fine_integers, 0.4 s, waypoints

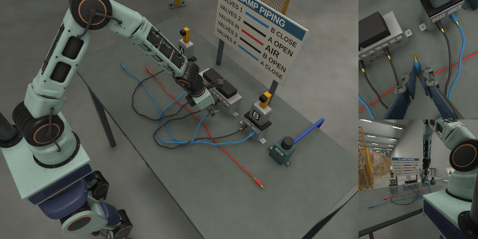R 592 -134 121, 40 -8 -91, -19 -98 0, 12. Base. Camera 79 -606 1008, 35 47 -81, 80 -59 0
59191,-13419,12050,30147,-2955,6472,1231,0,0,0

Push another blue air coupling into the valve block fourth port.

62878,-10267,7626,30716,136,6602,36,-57,34,-2
